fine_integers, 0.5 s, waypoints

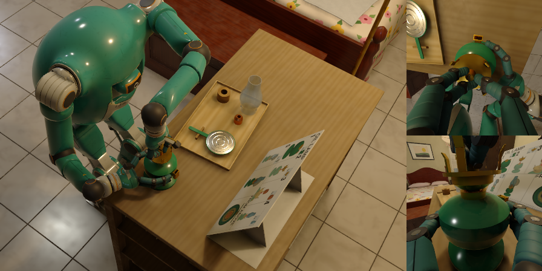R 413 -166 877, 44 89 -6, 90 -45 0, 108, tips 0 -63 146, 12 62 147, -12 61 147. L 415 -168 965, -3 13 -99, 6 -99 -13, 0, tips 0 8 144, 12 -17 148, -12 0 143. Base. Camera 951 -858 2282, -28 51 -81, 82 56 7
41289,-16568,87696,-15969,-9936,-15028,10805,0,-6334,14635,1152,6214,14718,-1151,6148,14703,41529,-16776,96457,-30110,-911,435,0,0,786,14356,1151,-1687,14782,-1152,9,14268,0,0,0

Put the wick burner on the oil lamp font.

41291,-16525,87705,-15970,-9916,-14986,9301,0,-4128,14826,1152,4215,14972,-1152,4328,14870,41474,-16794,98178,-30956,356,84,864,0,1339,14402,1152,-2197,14761,-1152,-535,14270,11,-39,-2
